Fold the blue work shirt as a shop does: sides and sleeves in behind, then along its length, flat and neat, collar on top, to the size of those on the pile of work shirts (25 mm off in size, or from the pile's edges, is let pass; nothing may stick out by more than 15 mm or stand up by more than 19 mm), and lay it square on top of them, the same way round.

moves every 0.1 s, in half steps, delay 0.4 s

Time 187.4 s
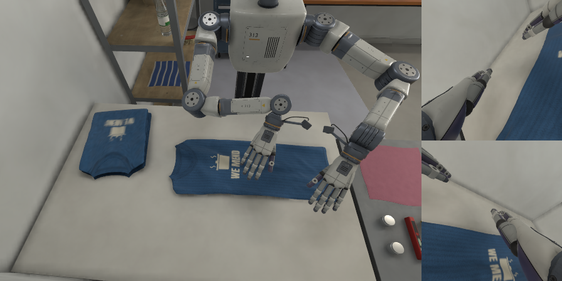C558 R548683337493599487449485415030t556604574i527643596m504653602r482645598l461623585e487655386 L595683311488599490562515577029t555396575i527357597m504347602r482355598l460377585e667639398

R545486499505510497500e546462495 L528484483507514497500
R541488498505510497500e546464497 L528486485507512497500
R539490500505508497500e541464498 L525490487505512497500
R533490500503506496500e533464499 L523492488505510497500
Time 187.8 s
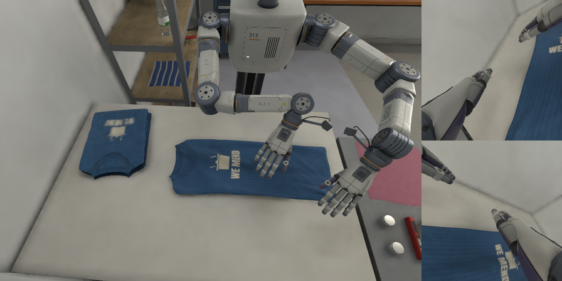C558 R558680337495600492442491419029t555604574i527643596m504653602r482645598l461623585e496646383 L602680307490599496571510570029t555396575i527357597m504347602r482355598l460377585e665638396

R527492499502506498500e528474502 L518492489505508497500
R521492498502504498500e528482502 L514492491503506496500
R514496501502502498500e516488501
hold
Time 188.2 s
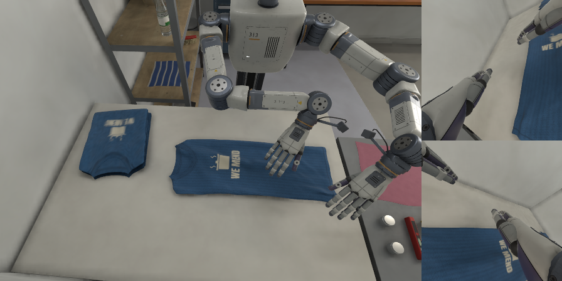C558 R569677337497600497436496423029t555604574i527643596m504653602r482645598l461623585e508636382 L609677304492600502578505562029t555396575i527357597m504347602r482355598l460377585e660636391

hold
hold
Ll500499498
Lt511508504i499504505m500502502
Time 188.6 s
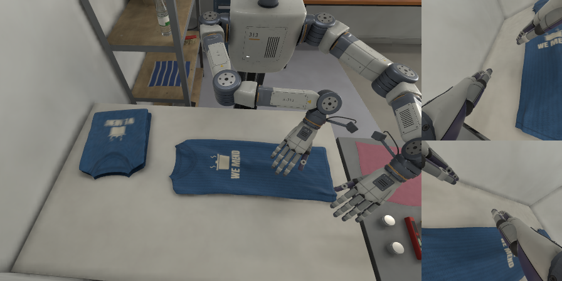C558 R573676337498600499434498425029t555604574i527643596m504653602r482645598l461623585e511634383 L611676302494600504581502559029t555396575i527357597m504347602r482355598l460377585e658635390

Lt523533520i497511512m500513511r501506506l501499499
Lt514562538i495527522m500529519r502514513l503504505
Lt479584544i496527519m500533517r504526519l507511511
Lt441584529m500531511r504529516l509514513
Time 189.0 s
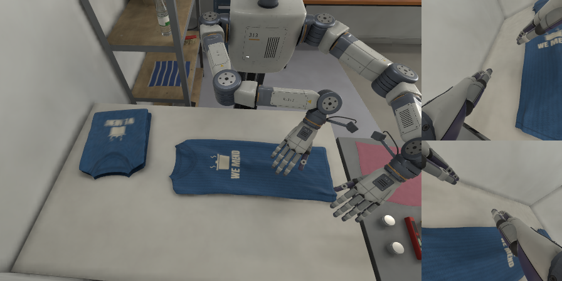C558 R572676337498600499434498425029t555604574i527643596m504653602r482645598l461623585e511634383 L611676302494600504581502559029t556397575i527357597m504347602r482355598l460377586e658635390

Lt450554511i499513506m500519504r503521510l507510508
Lt468527498r501511504
Lt488509497l502505503
Rt501500500i500500501 Ll501503502
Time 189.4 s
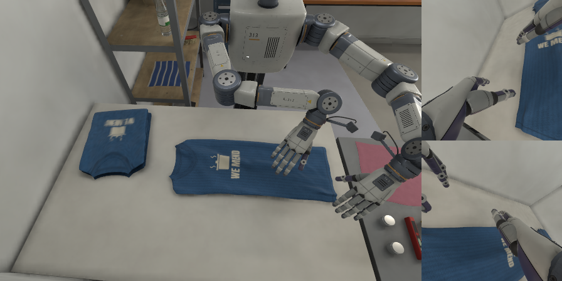C558 R572676337498600499434498425029t555604574i527643596m504653602r482645598l461623585e511634383 L611676302494600504581502559085t548485625i522387621m504384624r486382618l467387596e658635390

Rt511492504i499495506m500498502 Lr500501500l501501501
Rt523467521i497487514m500489510r501494506l500499502 Ll501501501
Rt513438538i495473522m500475518r502486513l503494507
Rt478416545i496473519m500462519r504474519l507488512
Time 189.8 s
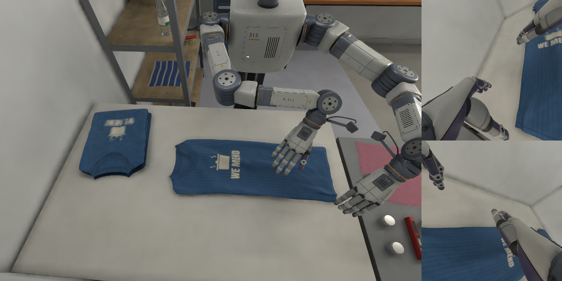C558 R572676337498600499434498425029t556604574i527644596m504653602r482645598l461623585e511634383 L611676302494600504581502559096t516511623i521394624m504394625r487392622l471395601e658635390

Rt441416528i497481511m500466512r504471517l509487512
Rt447447511i499487506l507491508
Rt469473498i499493503r501488504
Rt489491497l502495503
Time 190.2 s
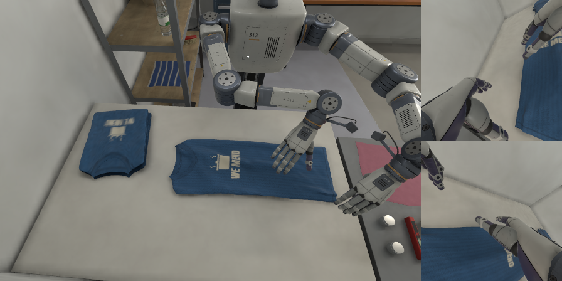C558 R572676337498600499434498425064t570544613i523619618m504627621r485630611l464616592e511634383 L611676302494600504581502559096t515512623i521394624m504394625r487393622l472396602e658635390

hold
B500503495
B500510487
B500518476
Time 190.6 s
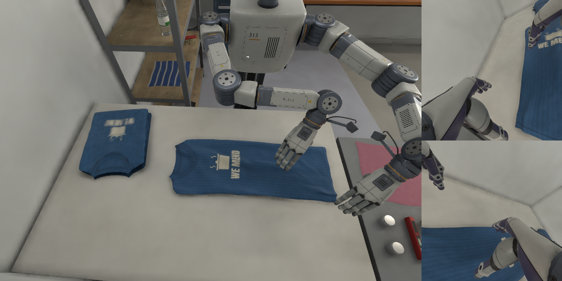C558 R572676337498600499434498425096t518490624i521606624m504607625r487608621l471606601e511634383 L611676302494600504581502559096t515512623i521394624m504394625r487393622l472396602e658635390

B499526466
B499532456
B498538448
B495543440
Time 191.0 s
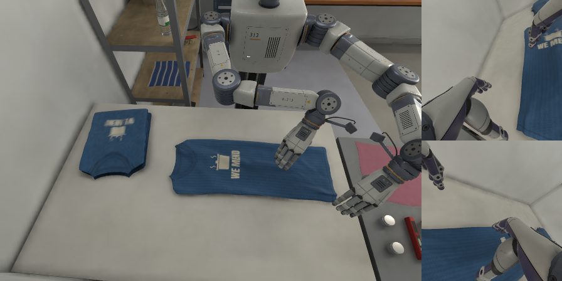C558 R571675336498600499431498428096t515488623i521606624m504607625r487607622l473601604e512634384 L608675300494600504583502556096t515512623i521394624m504394625r487393622l472396602e658635386

R500500500 B493546434
B491549428
B488550425
B484551422
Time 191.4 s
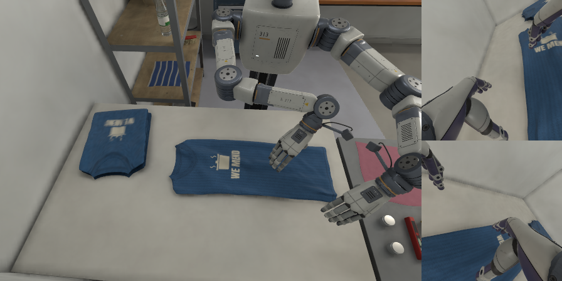C558 R565676334498600499421498439096t515488623i521606624m504607625r487607622l473601604e514634391 L596676293495600506590502543096t515512623i521394624m504394625r487393622l472396602e659635370

B481549422
B479547420
B478542423
B477538426
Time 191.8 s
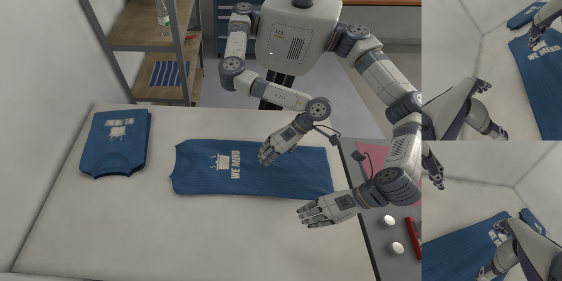C558 R556676337498600499410498456096t515488623i521606624m504607625r487607622l473601604e516634401 L579676291496600507597502524096t515512623i521394624m504394625r487393621l472396602e656635356

L498500500500500500500 B478533431
B479528436
B480523442
B482518450
